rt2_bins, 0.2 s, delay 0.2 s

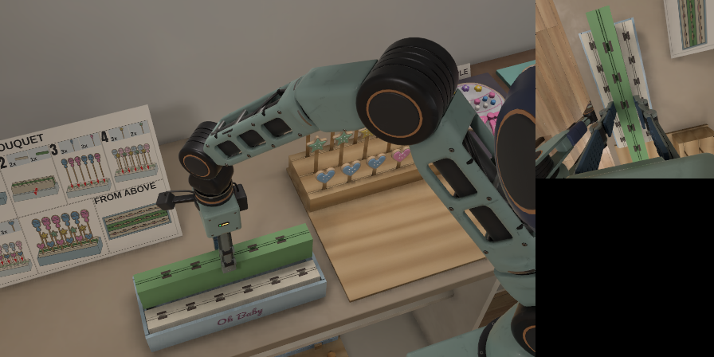R 421 361 154, 1 0 -100, 100 1 1, 39. Base. Camera -210 452 1095, 62 -18 -76, -32 -95 -3

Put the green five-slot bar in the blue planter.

0 128 127 125 128 128 128 199 128 128 128
